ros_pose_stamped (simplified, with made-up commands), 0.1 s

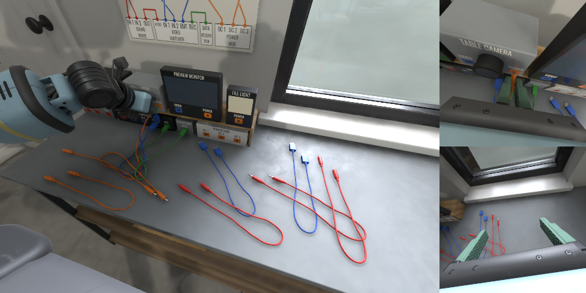R 505 -343 264, 69 11 -71, 15 -99 -1, 110. L 624 369 113, 70 0 -72, 0 -100 1, 10. Base. Head 17 46. Camera 230 24 434, 67 21 -72, 29 -96 0
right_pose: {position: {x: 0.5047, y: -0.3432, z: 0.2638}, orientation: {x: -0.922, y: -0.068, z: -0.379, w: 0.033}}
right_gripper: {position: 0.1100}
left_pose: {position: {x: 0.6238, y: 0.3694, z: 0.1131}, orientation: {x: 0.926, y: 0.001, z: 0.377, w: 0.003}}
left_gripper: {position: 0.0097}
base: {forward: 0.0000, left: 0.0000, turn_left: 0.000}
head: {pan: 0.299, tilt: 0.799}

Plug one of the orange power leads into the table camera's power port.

right_pose: {position: {x: 0.5050, y: -0.3433, z: 0.2637}, orientation: {x: -0.922, y: -0.068, z: -0.379, w: 0.033}}
left_pose: {position: {x: 0.6306, y: 0.3694, z: 0.1131}, orientation: {x: 0.926, y: 0.001, z: 0.378, w: 0.003}}
left_gripper: {position: 0.0000}
base: {forward: -0.0001, left: 0.0000, turn_left: 0.000}
